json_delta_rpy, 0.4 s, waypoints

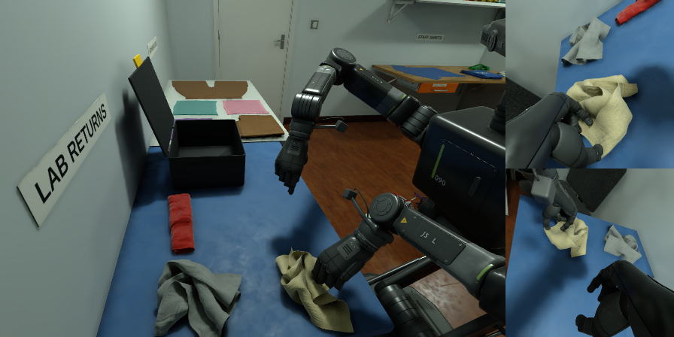R 490 -141 138, -10 -14 -99, 57 81 -17, 24, tips 15 20 124, 15 74 125, 6 44 74, -10 40 66, -21 39 60. L 467 87 25, -2 -9 -100, -97 -24 4, 19, tips 15 -23 124, 15 -71 125, 6 -44 74, -10 -40 66, -22 -39 59. Base. Camera 749 437 577, -19 -82 -53, -98 19 5

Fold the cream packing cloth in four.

{"right": {"position": {"x": 0.0, "y": 0.0, "z": -0.1}, "rotation": {"roll": 0.0, "pitch": -0.2, "yaw": -0.4}, "thumb": {"thumb_x": 0.1, "thumb_y": -0.2, "thumb_z": 0.0}, "index": {"index_x": -0.1, "index_y": -1.6, "index_z": -0.1}, "middle": {"middle_x": -0.1, "middle_y": 0.0, "middle_z": -0.3}, "ring": {"ring_x": 0.0, "ring_y": -0.1, "ring_z": -0.1}, "little": {"little_x": 0.6, "little_y": 0.1, "little_z": -0.5}}, "left": {"position": {"x": 1.9, "y": 0.5, "z": -4.5}, "rotation": {"roll": 0.0, "pitch": 0.1, "yaw": 0.0}, "grip": 0.02, "thumb": {"thumb_x": 1.0, "thumb_y": -14.3, "thumb_z": -3.0}, "index": {"index_x": 1.0, "index_y": 14.2, "index_z": -3.0}, "middle": {"middle_x": 0.0, "middle_y": 0.0, "middle_z": -3.0}, "ring": {"ring_x": 0.0, "ring_y": 0.0, "ring_z": -3.0}, "little": {"little_x": 1.0, "little_y": 0.0, "little_z": -3.0}}, "base": {"forward": -0.1, "left": -0.3, "turn_left": 0.0}}
